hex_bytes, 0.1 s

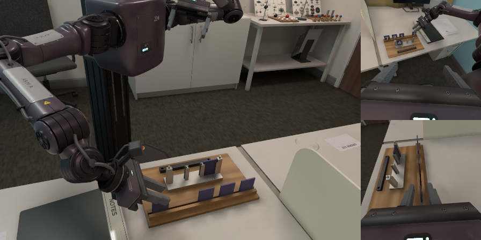R -17 487 425, 74 63 24, 32 -1 -95, 30. L 34 221 913, -21 61 -76, -98 -13 17, 110. Base. Camera 575, 3 54 84, 100 -6 0

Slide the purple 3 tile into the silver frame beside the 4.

7C080082E800800800D16800800800800800800000800800800
